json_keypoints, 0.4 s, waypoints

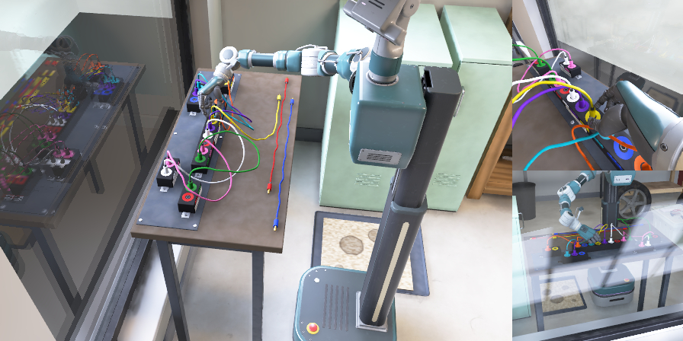R 584 -307 68, -22 55 -80, 86 50 11, 11, tips 17 29 124, 16 65 125, 6 43 73, -10 41 64, -21 39 58. Base. Camera 198 1061 1120, 12 -72 -69, -99 -16 0
{"arm": {"points": [610.2, -372.9, 164.8, 570.9, -314.2, 66.7, 597.2, -299.0, 70.0], "thumb": [17.3, 28.8, 124.2], "index": [16.3, 65.2, 125.1], "middle": [6.1, 43.4, 72.8], "ring": [-9.8, 40.7, 63.9], "little": [-21.4, 38.8, 58.1]}, "base": [0.0, 0.0, 0.000]}

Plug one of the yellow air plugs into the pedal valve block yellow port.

{"arm": {"points": [613.6, -355.2, 188.3, 569.0, -309.1, 85.5, 597.6, -292.7, 85.7], "thumb": [14.3, 27.2, 124.2], "index": [14.7, 66.1, 125.1], "middle": [6.1, 43.4, 74.4], "ring": [-9.8, 40.5, 65.2], "little": [-21.4, 38.9, 59.7]}, "base": [0.0, 0.0, -0.001]}
